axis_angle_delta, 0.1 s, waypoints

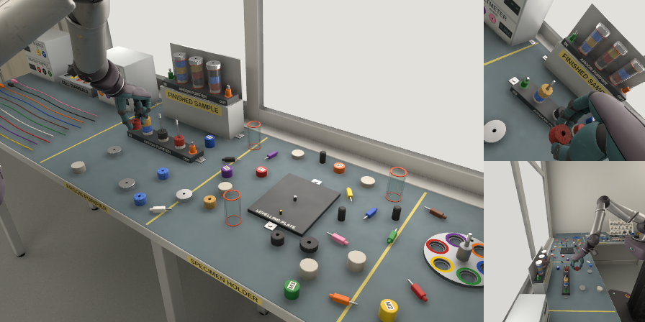R 519 207 118, 0 0 -100, 93 37 0, 23, tips 15 27 124, 24 65 125, 7 65 125, -10 41 57, -21 40 52. Base. Camera 103 -806 665, 51 66 -55, 78 -63 -4

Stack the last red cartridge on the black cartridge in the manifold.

position: 4.4 0.8 4.2; rotation: 0.32 0.03 -0.95 0.7; gripper: 0.9; thumb: 0.1 1.3 -0.3; index: -0.1 -0.7 -0.2; middle: 0.0 -0.7 -0.2; ring: 0.0 0.0 0.0; little: 0.1 0.0 0.0
base: 0.0 0.0 0.0
